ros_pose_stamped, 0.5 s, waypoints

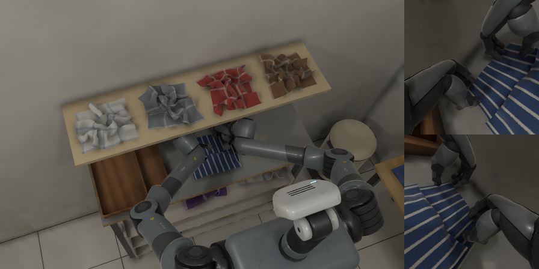R 630 -90 22, -4 -1 -100, 94 35 -4, 35, tips 17 21 123, 26 73 125, 6 73 124, -15 74 121. L 651 38 26, -3 1 -100, -94 35 4, 36, tips 17 -21 124, 26 -73 124, 6 -73 124, -15 -74 121. Base. Camera -73 291 1501, 44 -19 -88, -34 -94 3
right_pose: {position: {x: 0.6299, y: -0.0902, z: 0.0224}, orientation: {x: -0.570, y: -0.822, z: 0.016, w: 0.016}}
right_gripper: {position: 0.0353}
right_thumb: {thumb_x: 0.0172, thumb_y: 0.0210, thumb_z: 0.1233}
right_index: {index_x: 0.0259, index_y: 0.0726, index_z: 0.1246}
right_middle: {middle_x: 0.0056, middle_y: 0.0728, middle_z: 0.1244}
right_ring: {ring_x: -0.0150, ring_y: 0.0738, ring_z: 0.1214}
left_pose: {position: {x: 0.6510, y: 0.0384, z: 0.0262}, orientation: {x: 0.572, y: -0.820, z: -0.015, w: 0.011}}
left_gripper: {position: 0.0357}
left_thumb: {thumb_x: 0.0168, thumb_y: -0.0207, thumb_z: 0.1237}
left_index: {index_x: 0.0259, index_y: -0.0727, index_z: 0.1245}
left_middle: {middle_x: 0.0056, middle_y: -0.0730, middle_z: 0.1244}
left_ring: {ring_x: -0.0150, ring_y: -0.0737, ring_z: 0.1210}
base: {forward: 0.0000, left: 0.0000, turn_left: 0.000}

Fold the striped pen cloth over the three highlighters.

right_pose: {position: {x: 0.6297, y: -0.0906, z: 0.0181}, orientation: {x: -0.570, y: -0.822, z: 0.014, w: 0.012}}
right_gripper: {position: 0.0355}
right_thumb: {thumb_x: 0.0172, thumb_y: 0.0214, thumb_z: 0.1235}
right_index: {index_x: 0.0258, index_y: 0.0720, index_z: 0.1247}
right_middle: {middle_x: 0.0056, middle_y: 0.0730, middle_z: 0.1245}
right_ring: {ring_x: -0.0152, ring_y: 0.0737, ring_z: 0.1214}
left_pose: {position: {x: 0.6419, y: 0.0354, z: 0.0221}, orientation: {x: 0.572, y: -0.820, z: -0.015, w: 0.011}}
left_gripper: {position: 0.0355}
left_thumb: {thumb_x: 0.0169, thumb_y: -0.0203, thumb_z: 0.1235}
left_index: {index_x: 0.0259, index_y: -0.0724, index_z: 0.1245}
left_middle: {middle_x: 0.0056, middle_y: -0.0726, middle_z: 0.1246}
left_ring: {ring_x: -0.0152, ring_y: -0.0735, ring_z: 0.1210}
